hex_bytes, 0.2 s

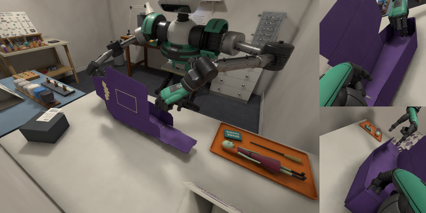R -219 463 662, 21 97 -14, 80 -26 -55, 52, tips 15 14 124, 24 81 126, 6 80 125, -10 40 66, -21 39 59. L 43 360 475, -2 99 14, 100 1 8, 53, tips 15 0 124, 15 -93 125, 6 -44 75, -10 -40 66, -21 -40 59. Base. Camera 1272, 2 59 81, 100 -3 0

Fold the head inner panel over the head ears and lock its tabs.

8008008008008008007718008008008008008008008008008008008008008008008667A08107D875B9AC71B800800800800800800800800800800800800800800800800800800
